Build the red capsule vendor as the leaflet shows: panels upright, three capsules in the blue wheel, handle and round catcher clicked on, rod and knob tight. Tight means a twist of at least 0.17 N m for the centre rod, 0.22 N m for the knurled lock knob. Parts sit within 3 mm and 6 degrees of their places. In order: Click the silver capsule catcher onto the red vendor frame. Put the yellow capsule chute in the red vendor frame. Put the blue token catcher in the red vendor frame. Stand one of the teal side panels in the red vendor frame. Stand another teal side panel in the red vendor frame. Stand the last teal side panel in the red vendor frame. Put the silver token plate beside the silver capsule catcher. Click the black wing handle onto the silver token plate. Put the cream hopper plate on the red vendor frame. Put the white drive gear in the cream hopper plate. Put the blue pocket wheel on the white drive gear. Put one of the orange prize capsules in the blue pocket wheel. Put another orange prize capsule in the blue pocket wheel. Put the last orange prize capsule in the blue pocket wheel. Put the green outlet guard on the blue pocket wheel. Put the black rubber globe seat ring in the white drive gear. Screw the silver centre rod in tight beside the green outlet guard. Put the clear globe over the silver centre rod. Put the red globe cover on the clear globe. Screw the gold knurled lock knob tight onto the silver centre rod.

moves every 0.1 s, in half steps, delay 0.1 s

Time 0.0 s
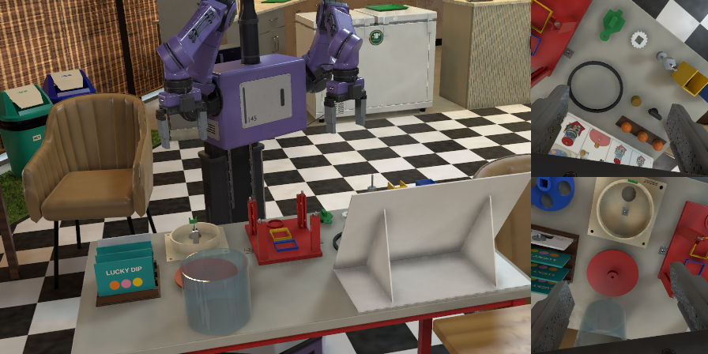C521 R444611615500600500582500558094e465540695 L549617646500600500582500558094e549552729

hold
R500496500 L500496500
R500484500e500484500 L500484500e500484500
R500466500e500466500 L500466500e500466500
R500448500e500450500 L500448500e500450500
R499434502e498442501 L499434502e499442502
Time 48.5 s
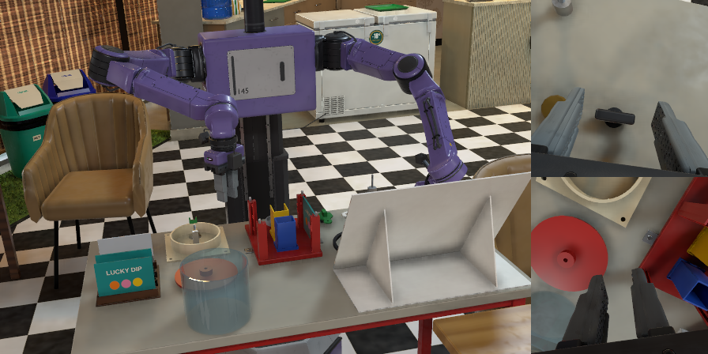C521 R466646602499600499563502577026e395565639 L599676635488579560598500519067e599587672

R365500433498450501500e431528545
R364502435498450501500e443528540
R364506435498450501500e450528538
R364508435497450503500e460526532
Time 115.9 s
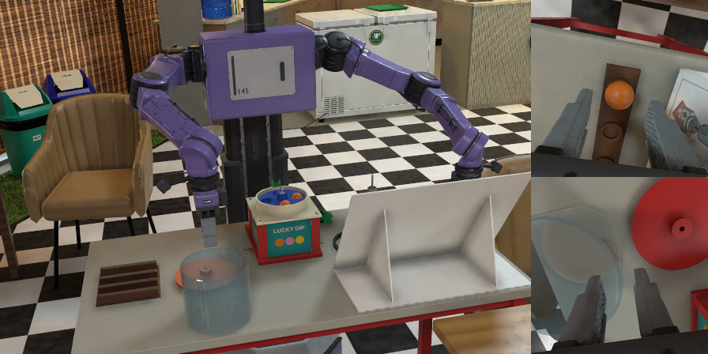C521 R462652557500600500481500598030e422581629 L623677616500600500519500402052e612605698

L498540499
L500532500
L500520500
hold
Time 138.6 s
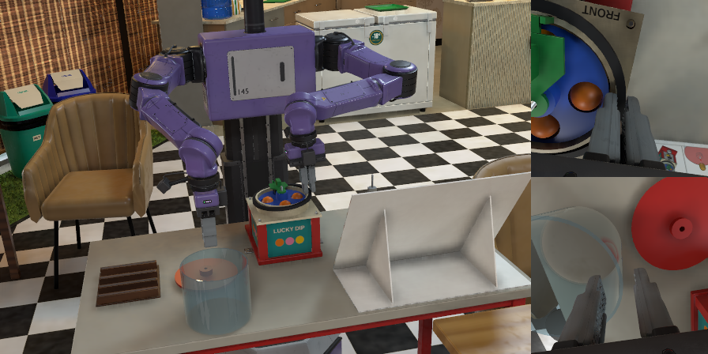C521 R461652557500600500481500598030e422581629 L521650620507600502598492519008e588589665

hold
hold
L499500502500500500510
L499500502500500500508
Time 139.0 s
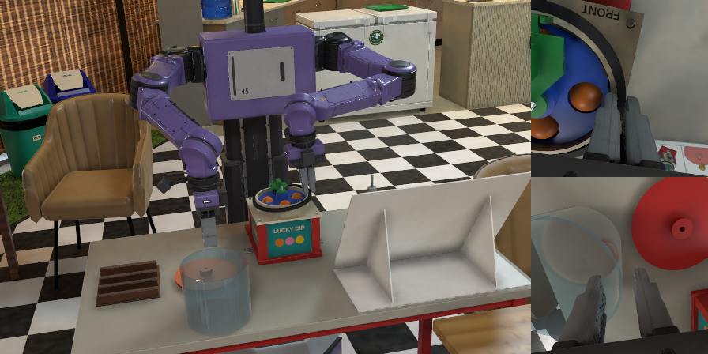C521 R461652557500600500481500598030e422581629 L521650620508600502598492519011e587589664

hold
hold
L502490501
L505472504500498500500
L520460518500488500530e527476514
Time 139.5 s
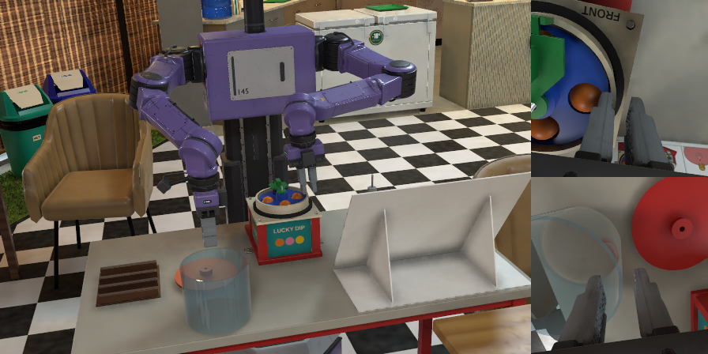C521 R461652557500600500481500598030e422581629 L521650620508600502598492519016e587589664

L541460538499474502500e552474531
L563470557499462502500e572478549
L576480569499452504500e584480565
L584488573499450504500e587482576
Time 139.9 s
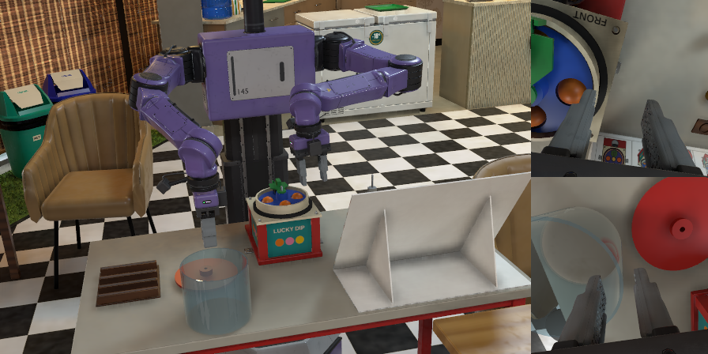C521 R461652556500600500481500598030e422581629 L526645625507600503595493529046e594585668

L585496575499448504500e586486586
L585500575499448504500e580488593
L582504577499446504500e574492599
L583506575499446502500e570496607
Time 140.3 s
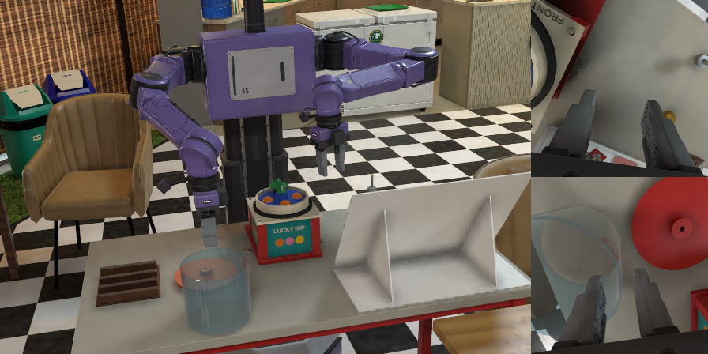C521 R462652557500600500481500598030e422581629 L539643636504600503584495554046e607583681

L585510575499448502500
L585514575498448501500
L585518575498448501500
L583522575498448501500
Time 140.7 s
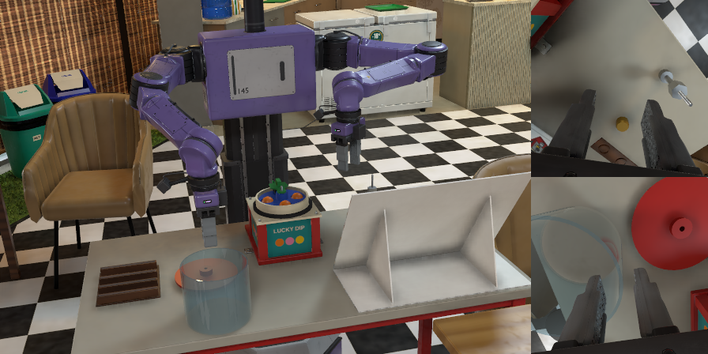C521 R462652557500600500481500598030e422581629 L553644648501600502565498576046e618582698

L583526575498448501500
L571534565498454501500
L553542548498466501500
L533538530500480500500
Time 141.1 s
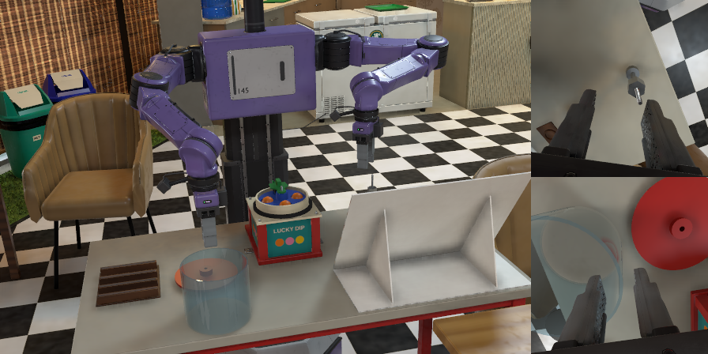C521 R462652557500600500481500598030e422581629 L567649661500600500539500592046e623581723

L517526515
hold
L502504501
hold
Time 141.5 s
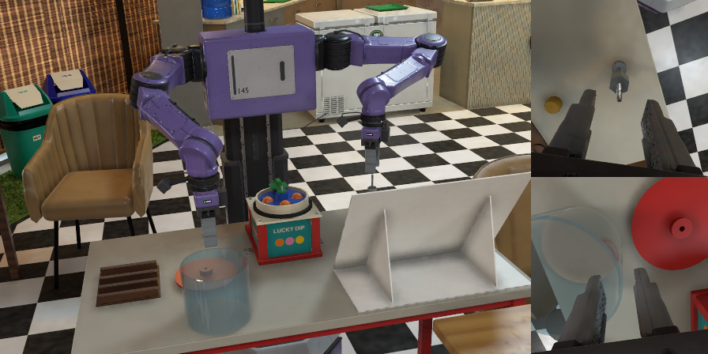C521 R462652557500600500481500598030e422581629 L570653663500600500533500594046e623581726

hold
L500514500500498500500
L501530498
L500550500
L500562500
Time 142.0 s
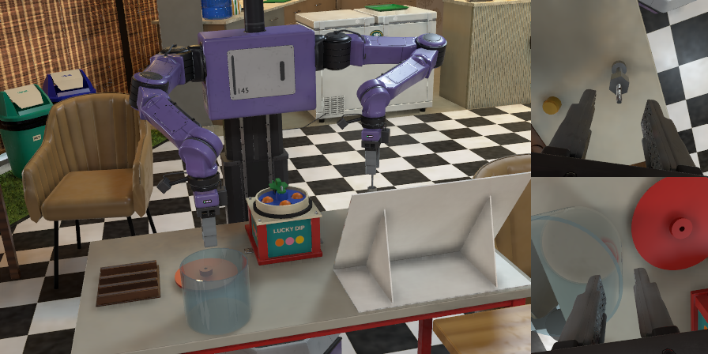C521 R462652557500600500481500598030e422581629 L570655663500600500532500595046e623582725

L500570500498500499500
L500570500
L500562500e497522487
L499548502
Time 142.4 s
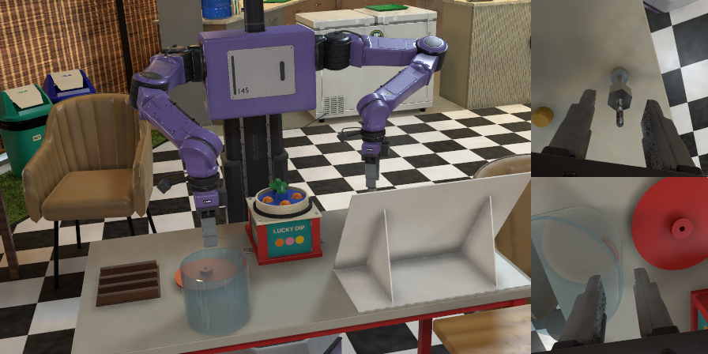C521 R462652557500600500481500598030e422581629 L570665663500600500532500595046e623584722

L500530500
hold
hold
hold
